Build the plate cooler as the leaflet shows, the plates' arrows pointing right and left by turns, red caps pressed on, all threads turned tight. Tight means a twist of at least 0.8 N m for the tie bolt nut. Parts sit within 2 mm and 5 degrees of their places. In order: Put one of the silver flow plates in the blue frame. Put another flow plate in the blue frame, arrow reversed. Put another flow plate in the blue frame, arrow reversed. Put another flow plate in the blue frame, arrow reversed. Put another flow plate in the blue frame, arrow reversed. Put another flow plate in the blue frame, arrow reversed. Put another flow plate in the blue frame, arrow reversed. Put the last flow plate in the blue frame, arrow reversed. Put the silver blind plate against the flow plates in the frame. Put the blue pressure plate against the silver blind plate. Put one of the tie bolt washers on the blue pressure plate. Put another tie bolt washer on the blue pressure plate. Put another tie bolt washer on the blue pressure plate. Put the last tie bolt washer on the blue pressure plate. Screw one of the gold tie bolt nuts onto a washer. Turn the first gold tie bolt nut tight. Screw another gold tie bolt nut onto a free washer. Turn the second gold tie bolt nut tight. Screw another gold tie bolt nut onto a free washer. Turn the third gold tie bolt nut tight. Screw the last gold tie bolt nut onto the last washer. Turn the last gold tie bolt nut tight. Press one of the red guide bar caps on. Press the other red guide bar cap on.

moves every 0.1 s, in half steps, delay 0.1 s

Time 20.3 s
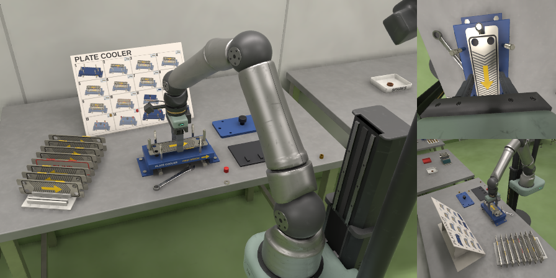C535 R473696524500600500468500595057e521588466

R500510500
R500510500
R500506500
R500502500
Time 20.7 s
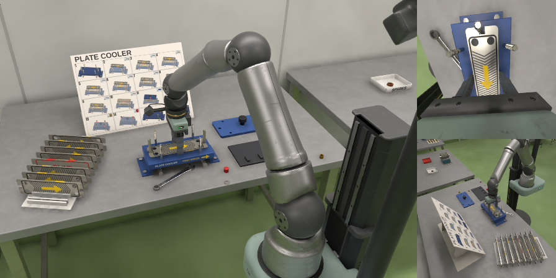C535 R473698524500600500468500595057e520589467

hold
hold
R500500500500500500511
hold
hold
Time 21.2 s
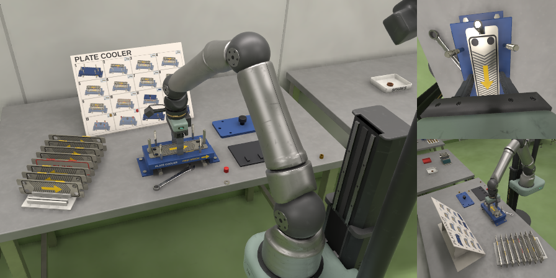C535 R473698524500600500468500595068e520589467

hold
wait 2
R500472500
R498440499
R491414495
